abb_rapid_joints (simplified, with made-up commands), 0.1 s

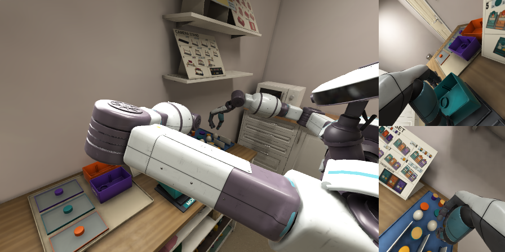R joints 101 70 -65 108 65 -69 36, 751 -391 153, -1 0 -100, 100 5 -1, 17, tips 22 39 153, 34 77 154, 9 77 154. L joints 134 28 -112 106 98 -113 154, 622 126 113, -26 3 -96, -9 -100 -1, 94, tips 21 0 153, 33 -115 155, 9 -115 154. Torso joints 418. Base. Camera 178 551 628, 60 -69 -41, -73 -68 7
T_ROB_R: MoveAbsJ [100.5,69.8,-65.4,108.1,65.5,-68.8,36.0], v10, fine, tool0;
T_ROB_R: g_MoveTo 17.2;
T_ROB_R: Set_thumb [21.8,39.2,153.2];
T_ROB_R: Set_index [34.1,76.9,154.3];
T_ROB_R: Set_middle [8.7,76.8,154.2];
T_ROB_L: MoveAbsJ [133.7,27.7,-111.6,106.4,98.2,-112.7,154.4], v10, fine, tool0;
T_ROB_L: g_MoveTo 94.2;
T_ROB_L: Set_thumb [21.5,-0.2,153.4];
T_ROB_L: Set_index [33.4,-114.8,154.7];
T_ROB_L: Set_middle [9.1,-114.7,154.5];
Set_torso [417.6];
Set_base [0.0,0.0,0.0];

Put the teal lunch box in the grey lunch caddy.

T_ROB_R: MoveAbsJ [100.6,69.8,-65.4,108.1,65.5,-68.8,36.1], v10, fine, tool0;
T_ROB_R: g_MoveTo 17.3;
T_ROB_R: Set_thumb [21.7,39.5,152.9];
T_ROB_R: Set_index [33.3,77.1,154.7];
T_ROB_R: Set_middle [8.7,76.9,154.2];
T_ROB_L: MoveAbsJ [135.5,25.2,-115.0,104.4,104.2,-109.6,159.3], v150, fine, tool0;
T_ROB_L: g_MoveTo 79.2;
T_ROB_L: Set_thumb [22.3,-25.8,153.4];
T_ROB_L: Set_index [32.4,-102.7,155.6];
T_ROB_L: Set_middle [9.1,-101.6,153.3];
